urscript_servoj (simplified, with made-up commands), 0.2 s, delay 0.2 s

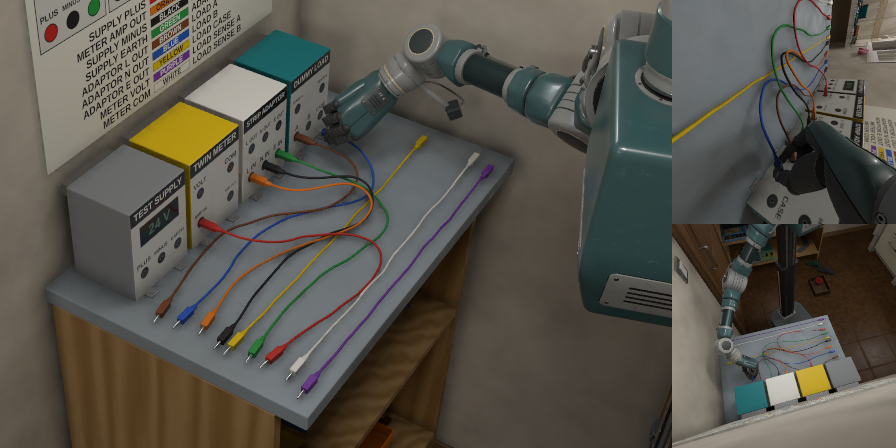R joints 0 46 22 60 87 -61 -142, 471 -586 45, 63 -36 -69, 31 93 -21, 0, tips 15 37 124, 16 59 126, 6 45 63, -10 43 57, -21 41 52. Torso joints 860. Base. Camera 216 921 1104, 12 -76 -63, -98 -20 6
servoj([-0.0036, 0.7963, 0.3817, 1.0485, 1.5180, -1.0707, -2.4844])
rq_move(255)
set_thumb([0.015, 0.037, 0.124])
set_index([0.016, 0.059, 0.126])
set_middle([0.006, 0.045, 0.063])
set_ring([-0.010, 0.043, 0.057])
set_little([-0.021, 0.041, 0.052])
set_torso([0.860])
set_base([0.000, 0.000, 0.0000])

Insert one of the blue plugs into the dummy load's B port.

servoj([0.0389, 0.7991, 0.3663, 1.0041, 1.5260, -1.0869, -2.5172])
set_thumb([0.016, 0.046, 0.121])
set_index([0.018, 0.050, 0.123])
set_ring([-0.010, 0.042, 0.056])
set_little([-0.021, 0.042, 0.051])
set_base([0.000, 0.000, 0.0002])
